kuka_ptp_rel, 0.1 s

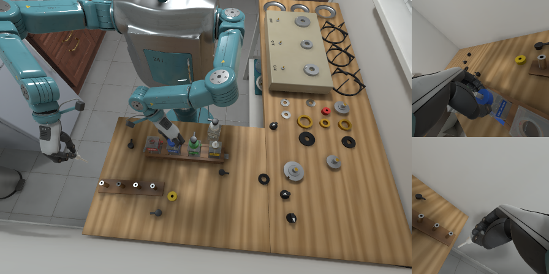R joints 127 44 -120 99 77 -59 64, 583 -241 260, 0 1 -100, 100 -7 0, 0, tips 15 39 124, 24 51 126, 6 56 125. L joints 101 4 -107 97 79 -107 157, 442 56 133, 0 0 -100, -41 -91 0, 32, tips 15 -24 124, 24 -71 125, 6 -71 125. Torso joints 313. Base. Camera 765 232 893, -42 -5 -90, -12 99 1

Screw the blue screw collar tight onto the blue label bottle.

L: PTP_REL {A1 0.82, A2 1.43, A3 -0.80, A4 3.63, A5 -3.20, A6 2.24, A7 -4.64}
L: GRIP(17.5)
